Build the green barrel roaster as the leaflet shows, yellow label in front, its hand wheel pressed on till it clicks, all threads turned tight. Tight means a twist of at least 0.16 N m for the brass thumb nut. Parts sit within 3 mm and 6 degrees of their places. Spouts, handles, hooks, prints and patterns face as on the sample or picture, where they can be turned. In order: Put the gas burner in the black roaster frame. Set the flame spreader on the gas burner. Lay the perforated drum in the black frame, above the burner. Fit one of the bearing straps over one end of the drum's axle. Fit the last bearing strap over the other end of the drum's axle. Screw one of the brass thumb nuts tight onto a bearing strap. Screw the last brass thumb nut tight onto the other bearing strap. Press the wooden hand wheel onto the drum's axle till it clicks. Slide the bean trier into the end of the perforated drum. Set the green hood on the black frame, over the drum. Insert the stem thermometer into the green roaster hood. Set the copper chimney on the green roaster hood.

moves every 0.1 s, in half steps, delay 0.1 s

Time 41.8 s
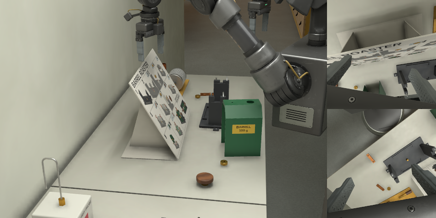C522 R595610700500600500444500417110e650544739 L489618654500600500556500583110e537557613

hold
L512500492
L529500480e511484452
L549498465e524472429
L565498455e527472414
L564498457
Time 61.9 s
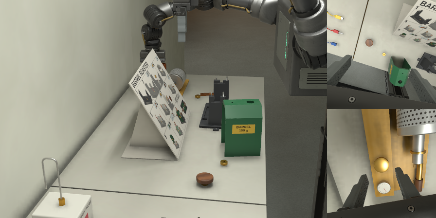C522 R487675749500600500600500494052e544582756 L515582575500600500507500600110e573515548

R501532498
hold
hold
hold
hold
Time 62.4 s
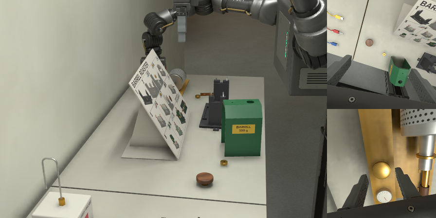C522 R487679749500600500600500494052e544585756 L515582575500600500507500600110e573515548

hold
R500514500
R500526500
R498530499
R498526499
R501520498
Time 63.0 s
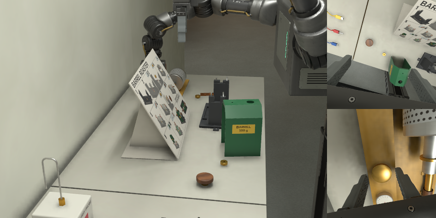C522 R487684749500600500600500494052e543589755 L515582575500600500507500600110e573515548

R500508500
hold
hold
R500500500500500500483
hold
hold
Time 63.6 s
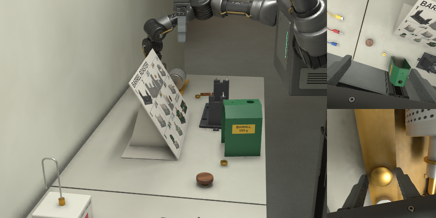C522 R487686749500600500600500494052e543590755 L515582575500600500507500600110e573515548

hold
hold
hold
R500498500500500500495
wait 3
R501480498
R501456498
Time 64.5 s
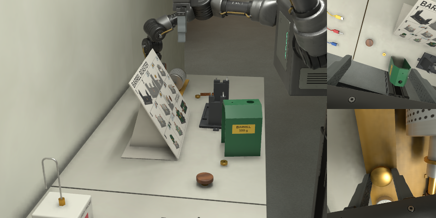C522 R487686749500600500600500494038e543589755 L515582575500600500507500600110e573515548

R500426500
R503404500
R503388500
R503382500
R509382492498496499500
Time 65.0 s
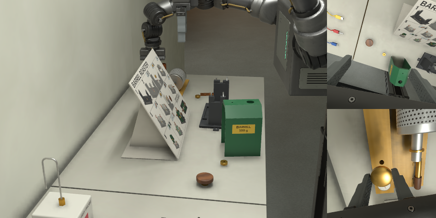C522 R487662749500600500600500494038e546573756 L515582575500600500507500600110e573515548

R521390481498488499500
R547434458500472500500
R573480436501456498500e537464533
R585516428501450498500e530484533
R585540425498450499500e518504528
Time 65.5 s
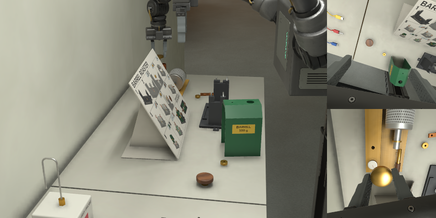C522 R496643740500600500599500514038e553561760 L515582575500600500507500600110e573515548

R584552424498448499500
R584552424498448499500
R585552422498448499500
R586550423498450499500
R586548423498450499500e475516474
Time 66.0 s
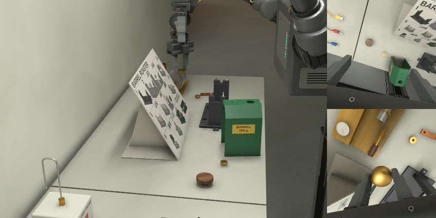C522 R522657718500600501578500562038e553565763 L515582575500600500507500600110e573515548

R585550425500450500500
R584550424500450500500
R582548425498450499500
R578544430498452499500
R571540439500458500500
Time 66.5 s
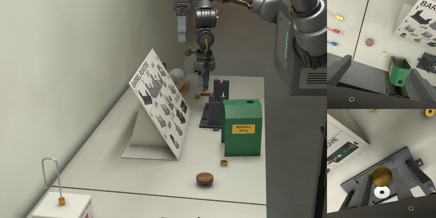C522 R545670697499600500541500591038e542573748 L515582575500600500507500600110e573515548

R555532452500468500500e466524431
R538522466498478499500
R521510484498488499500
R507502495500496500500
hold
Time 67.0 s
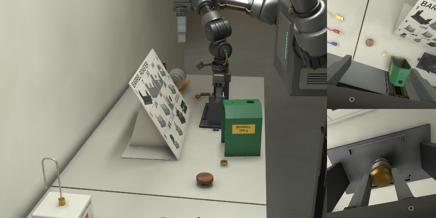C522 R556677687500600500519500598038e537577737 L515582575500600500507500600110e573516548

hold
R499504502
R499506502
R500508500
R500506500
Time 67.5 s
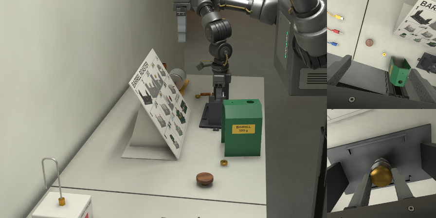C522 R555677688500600500519500598038e536578737 L515582575500600500507500600110e573516548

R500506500
R500504500
R500502500
hold
hold
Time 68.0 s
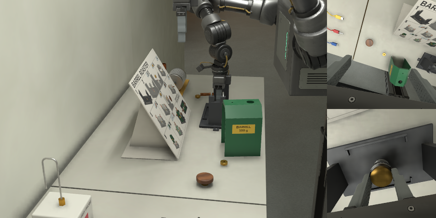C522 R555679688500600500519500598038e536579736 L515582575500600500507500600110e573516548

R500504500
R500508500
R500510500
R500508500
hold
hold
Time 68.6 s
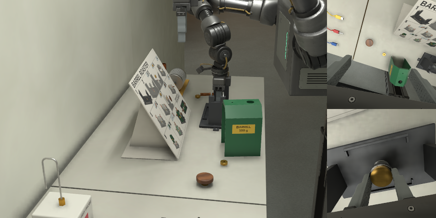C522 R555681688500600500519500598038e536581736 L515582575500600500507500600110e573515548

R502502501500500500511
hold
R500502500
hold
R500486500
R500460500
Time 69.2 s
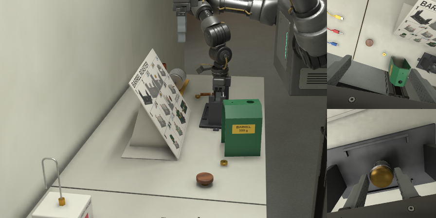C522 R555681688500600500519500598049e536580736 L515582575500600500507500600110e573516548

R500428500
R499400502501502498500e530398511
R485394519503508500500
R460410545503516500500
R437444570504524498540
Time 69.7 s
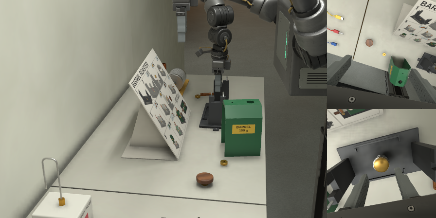C522 R553658690499600501523499597049e546558745 L515582575500600500507500600110e573515548

R419476586504530498540
R412498591506532499540
R412506591507534501538e523512545
R412506591507534501500e519510534
R415504591506534502500e512512526
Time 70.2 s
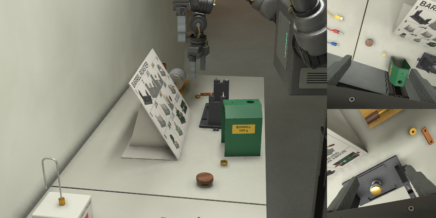C522 R530654714501600505550495586104e554559761 L515582576500600500507500600110e573516548

R417506595507536504500
R421508599510536503500
R426510605509540505500
R435510610509546505500
R453510617511550506500
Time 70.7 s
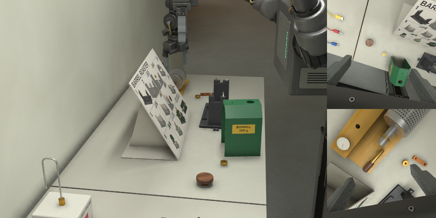C522 R511655738502599510575491566106e555563764 L515582575500600500507500600110e573515548

R476508620514556509500e509514518
R502510623515560510500e520512529
R526512622515562510500e534514544
R541514617514562511500
R544518607514556511500
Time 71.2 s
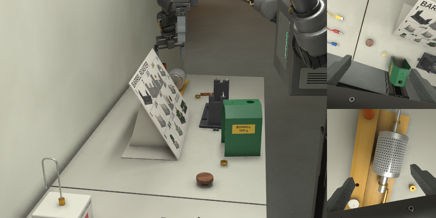C522 R509658774504598520599494511106e562569775 L515582575500600500507500600110e573515548

R538524583511544509500
R525530552508528506500
R511524525505514504500
R504512508
hold
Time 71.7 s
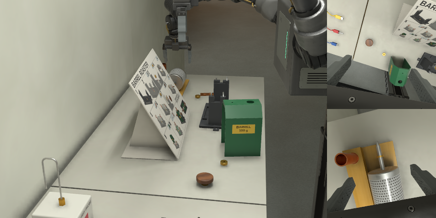C522 R516664790505597525598500481106e567574781 L515582575500600500507500600110e573515548

hold
hold
R498510483
R494520464
R491524454
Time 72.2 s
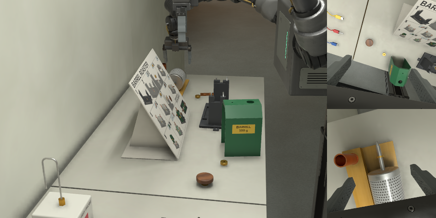C522 R516665788504597526598500481106e567574781 L515582575500600500507500600110e573515548

R488526451
R490532456
R494536464
R498540480e480520486
R499544492e486522491
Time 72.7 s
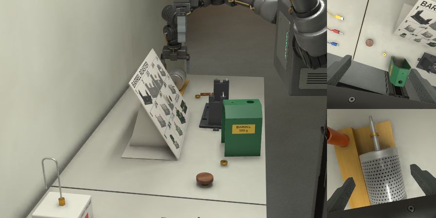C522 R513673777505597526598500481106e561578776 L515582575500600500507500600110e573515548

R500544500500502500500e489524494
R502540501e493524496
R500524500500500500500e494512495
Re497504497
R500500500
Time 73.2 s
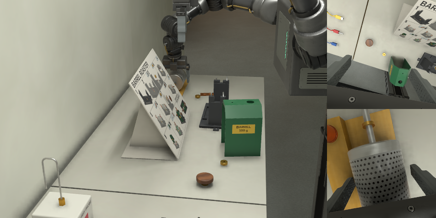C522 R513684776505596526598500481106e558584774 L515582575500600500507500600110e573516548

hold
hold
R500498500500500500460
R500498500500500500460
R500500500500500500460
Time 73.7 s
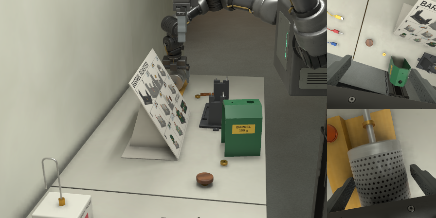C522 R513684776505596526598500481098e558584774 L515582575500600500507500600110e573515548

R501500498500500500460
R501500498500500500490
R500500500500500500490
R500500500500500500490
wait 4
R501476496
R506454487
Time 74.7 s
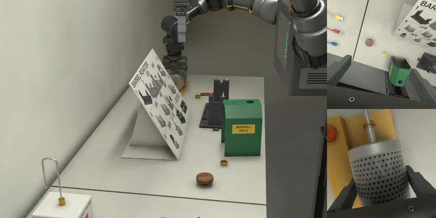C522 R513684776505597526598500481084e558583775 L515582575500600500507500600110e573515548

R521442455
R539440424
R546442406e499452486
R549448400e490442471
R550450399e486438463
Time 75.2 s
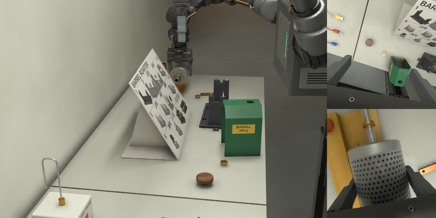C522 R521669759504596526598501481084e559571772 L515582575500600500507500600110e573515548

R551450400e484436453
R551450400e482442449
R550452401e483440439
R550452399e482434428
R551452397e484438425
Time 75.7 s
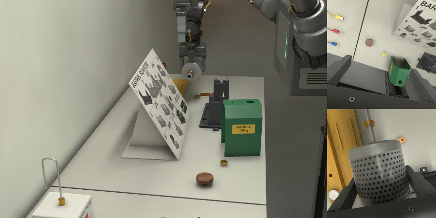C522 R533657735504596526598501481084e555558761 L515582575500600500507500600110e573516548

R550452399e486448426
R550450399e491452423
R550452399e495452418
R551460400e495458415
R551484400e483478408
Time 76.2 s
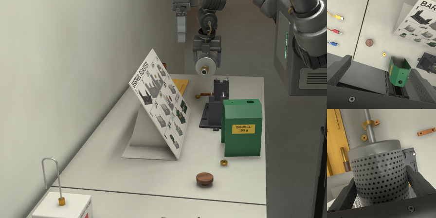C522 R546644708504596526598501481084e552543740 L515582575500600500507500600110e573516548

R545520408e469506405
R531558437e457542423
R514584470e451568449
R504576493e462564471
R500552500e476546485
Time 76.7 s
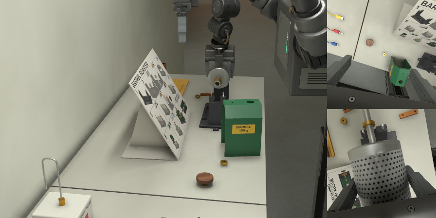C522 R556655688505596526598500481084e541551718 L515582575500600500507500600110e573515548

R502524501e489524494
R504506498e497506497
hold
hold
R499506502
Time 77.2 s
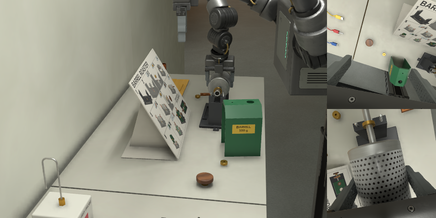C522 R556660688505597526598500481084e540554717 L515582575500600500507500600110e573515548

R499512504
R499514504
R500512500
R501510496
R500508497
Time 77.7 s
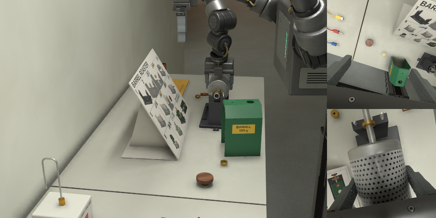C522 R556663689505596526598500481084e538558716 L515582575500600500507500600110e573515548

R498506499
R498504499497500500500
hold
hold
R500506500
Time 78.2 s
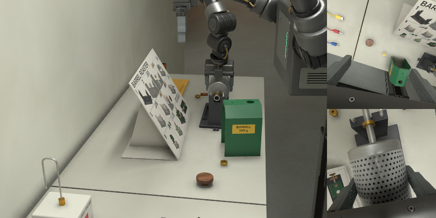C522 R556664689505596526598500481084e538559716 L515582575500600500507500600110e573515548

R501512498
R501512498
R500510500
hold
hold
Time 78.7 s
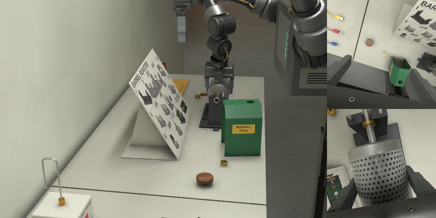C522 R556667688505596526598500481084e537561715 L515582575500600500507500600110e573515548

R500504503500500500516
hold
hold
R500500500
R501496498
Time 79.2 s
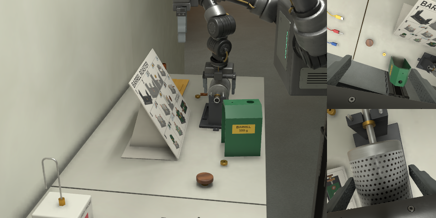C522 R555667689505596526598500481100e537562715 L515582575500600500507500600110e573515548

R501478498
R500458500
R500444500
R502440501
R497432503e535436521
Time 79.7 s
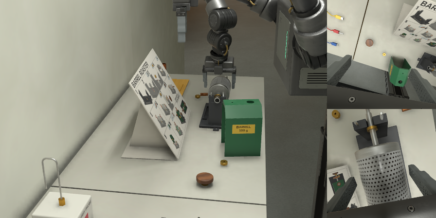C522 R556658688505596526598500481100e541552718 L515582575500600500507500600110e573515548

R488428511496496502484e542436540
R460446537483490504500e544462598
R433470566475484505500
R431494593475484505500
R445508608479488506500
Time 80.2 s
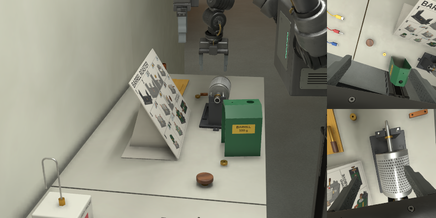C522 R545644698500599513599501489084e554545747 L515582574500600500507500600110e573515548

R465518611485490506500
R484526614491492505500e570546622
R504532612495494503500e573546604
R518538611497496500500e575552595
R530544608498496496500e573552581
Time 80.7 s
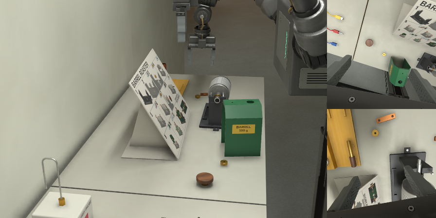C522 R540650729496600501600504497084e573559780 L515582575500600500507500600110e573515548

R537552603
R535572580500498497500
R528594557501498496500
R517602532e503578521
R507596511e493580512
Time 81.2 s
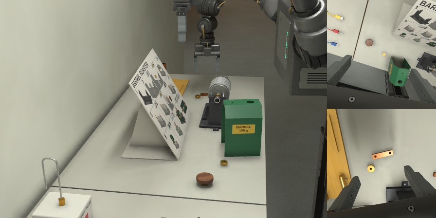C522 R548668750500600500600500499084e584573792 L515582576500600500507500600110e573515548

R502578501e489562504
R500550500e495540503
R502526501
hold
hold
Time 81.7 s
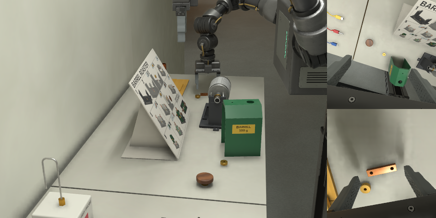C522 R549686752500600500600500499084e582588793 L515582575500600500507500600110e573515547

R500498497
R498502499
R498514499
R498526499
R501530498
